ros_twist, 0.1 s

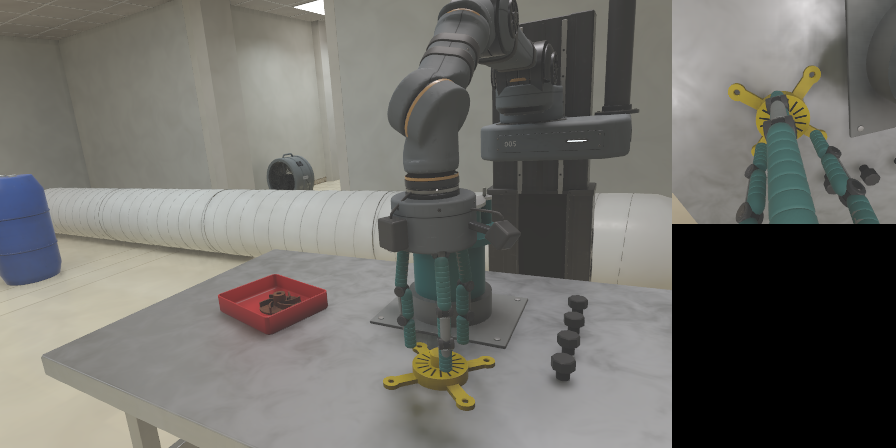R 704 0 805, -1 0 -100, -86 -51 1, 65. Camera 1204 192 1104, -81 -54 -23, -54 84 -9

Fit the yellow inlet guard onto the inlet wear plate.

twist: {linear: {x: -0.002, y: 0.002, z: -0.022}, angular: {x: 0.00, y: 0.00, z: 0.00}}
gripper: {position: 0.041}
